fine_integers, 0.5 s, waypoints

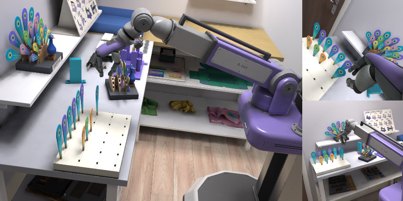R 717 171 174, 2 -4 -100, 98 21 1, 15, tips 15 33 122, 24 63 123, 6 63 123, -8 31 78, -18 32 70. Base. Camera 535 1206 698, 1 -86 -51, -99 -7 11
71735,17052,17401,19450,24081,-279,1524,1492,3272,12174,2417,6300,12293,625,6294,12280,-825,3133,7811,-1811,3190,7038,0,0,0

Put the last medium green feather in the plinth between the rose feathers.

73942,33117,14209,21551,23640,1173,1538,1500,3296,12178,2415,6303,12350,623,6300,12278,-825,3124,7770,-1782,3202,7081,9,-11,1
